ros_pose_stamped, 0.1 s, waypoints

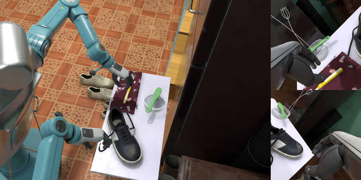R 513 -54 813, 13 5 -99, 92 38 14, 36, tips 15 22 124, 21 72 126, 4 72 125. L 519 338 700, 16 -1 -99, -99 4 -16, 25, tips 15 -27 124, 21 -67 125, 4 -66 125. Camera 698 -523 1807, -8 61 -79, 97 22 6
right_pose: {position: {x: 0.5127, y: -0.0535, z: 0.8128}, orientation: {x: 0.556, y: 0.828, z: 0.057, w: 0.040}}
right_gripper: {position: 0.0356}
right_thumb: {thumb_x: 0.0155, thumb_y: 0.0215, thumb_z: 0.1243}
right_index: {index_x: 0.0209, index_y: 0.0721, index_z: 0.1255}
right_middle: {middle_x: 0.0042, middle_y: 0.0722, middle_z: 0.1253}
left_pose: {position: {x: 0.5192, y: 0.3377, z: 0.7001}, orientation: {x: -0.690, y: 0.719, z: -0.059, w: 0.056}}
left_gripper: {position: 0.0250}
left_thumb: {thumb_x: 0.0154, thumb_y: -0.0265, thumb_z: 0.1241}
left_index: {index_x: 0.0211, index_y: -0.0666, index_z: 0.1254}
left_middle: {middle_x: 0.0044, middle_y: -0.0665, middle_z: 0.1254}

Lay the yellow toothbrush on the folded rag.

right_pose: {position: {x: 0.5127, y: -0.0534, z: 0.8130}, orientation: {x: 0.556, y: 0.828, z: 0.057, w: 0.040}}
right_gripper: {position: 0.0354}
right_thumb: {thumb_x: 0.0154, thumb_y: 0.0213, thumb_z: 0.1244}
right_index: {index_x: 0.0215, index_y: 0.0722, index_z: 0.1253}
right_middle: {middle_x: 0.0043, middle_y: 0.0714, middle_z: 0.1252}
left_pose: {position: {x: 0.4935, y: 0.3849, z: 0.7505}, orientation: {x: -0.694, y: 0.715, z: -0.064, w: 0.061}}
left_thumb: {thumb_x: 0.0156, thumb_y: -0.0265, thumb_z: 0.1241}
left_index: {index_x: 0.0211, index_y: -0.0665, index_z: 0.1254}
left_middle: {middle_x: 0.0035, middle_y: -0.0670, middle_z: 0.1255}
